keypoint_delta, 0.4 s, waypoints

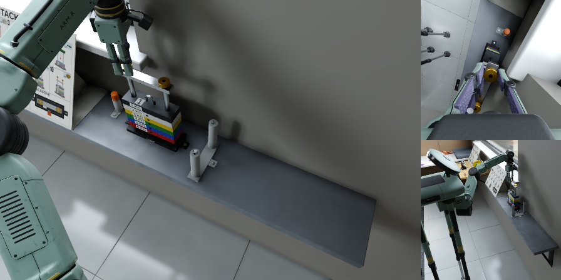R -200 540 598, 0 100 0, 8 0 100, 28. Base. Camera 806, 2 83 56, 100 -2 0

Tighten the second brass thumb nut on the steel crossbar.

R500500500468500527534500471 B500500500
